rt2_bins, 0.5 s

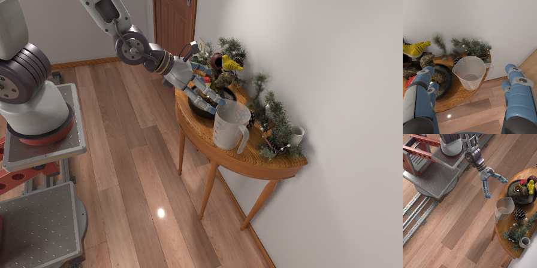R 759 -173 243, 81 -18 -56, -21 -98 0, 126, tips 18 -74 147, 18 74 147, -18 73 147, -18 -74 147. Camera 466 -637 644, 36 57 -74, 90 -42 11

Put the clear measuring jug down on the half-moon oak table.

0 120 130 146 128 128 128 0 128 128 128 128 128 128 128 128 128 128 128 128
